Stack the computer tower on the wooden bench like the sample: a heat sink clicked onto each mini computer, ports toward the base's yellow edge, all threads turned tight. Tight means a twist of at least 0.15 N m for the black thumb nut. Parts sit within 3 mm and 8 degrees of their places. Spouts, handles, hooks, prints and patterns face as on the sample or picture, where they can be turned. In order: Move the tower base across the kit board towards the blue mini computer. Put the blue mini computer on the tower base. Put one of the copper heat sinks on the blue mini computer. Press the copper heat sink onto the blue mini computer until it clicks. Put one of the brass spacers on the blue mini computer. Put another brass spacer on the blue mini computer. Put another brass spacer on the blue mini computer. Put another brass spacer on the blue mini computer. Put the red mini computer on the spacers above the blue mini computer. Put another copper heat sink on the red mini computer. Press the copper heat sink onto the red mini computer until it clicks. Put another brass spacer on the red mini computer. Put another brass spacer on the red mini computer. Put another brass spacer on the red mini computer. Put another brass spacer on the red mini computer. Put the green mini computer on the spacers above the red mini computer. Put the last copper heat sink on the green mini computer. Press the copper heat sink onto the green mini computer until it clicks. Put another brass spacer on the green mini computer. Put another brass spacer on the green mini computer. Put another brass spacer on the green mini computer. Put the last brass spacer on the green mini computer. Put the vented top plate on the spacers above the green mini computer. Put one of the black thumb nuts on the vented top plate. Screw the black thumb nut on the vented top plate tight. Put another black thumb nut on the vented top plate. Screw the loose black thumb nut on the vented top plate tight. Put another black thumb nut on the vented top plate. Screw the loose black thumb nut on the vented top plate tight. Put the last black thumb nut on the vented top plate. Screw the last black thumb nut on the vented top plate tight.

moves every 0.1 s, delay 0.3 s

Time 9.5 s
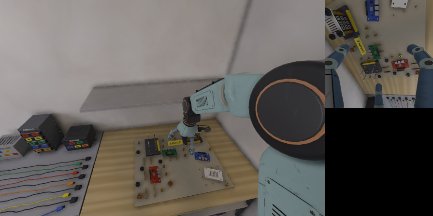C534 R532628365497598519440514421133t500425647i565537647m436537647e547519281

R467518528507483497500
R467518528506483497500
R467519529506483497500
R466520529507484496500
R466521529507484496500
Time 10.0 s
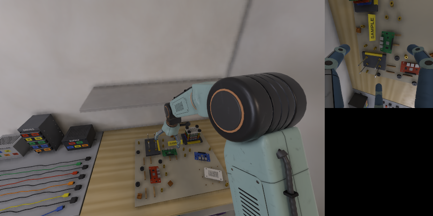C534 R512639383495596529472526408133t500424647i565537647m435537647e537531298

R467524528506484496500
R470528526505485496500
R476534522503488495500
R482538516499491495500
R491530509496495496500
